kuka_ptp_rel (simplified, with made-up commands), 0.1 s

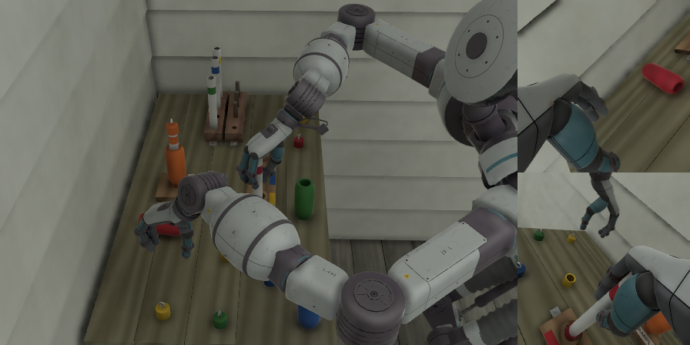R joints -49 126 85 127 57 -58 54, 683 -74 172, 14 5 -99, 85 51 15, 16, tips 17 40 152, 34 75 154, 9 78 155. L joints 120 44 -81 91 69 -62 30, 893 170 147, 0 0 -100, -94 34 0, 69, tips 21 -13 154, 34 -103 155, 9 -103 155. Torso joints 311. Base. Camera 626 1314 1240, 3 -80 -60, -100 -4 0

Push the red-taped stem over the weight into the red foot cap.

R: PTP_REL {A1 0.63, A2 0.10, A3 -1.29, A4 -0.03, A5 -0.56, A6 0.70, A7 0.62}
R: GRIP(0.2)
L: PTP_REL {A1 0.12, A2 -0.04, A3 0.05, A4 -0.06, A5 0.08, A6 -0.10, A7 -0.06}
L: GRIP(69.4)
SET_torso({t1 -1.5})
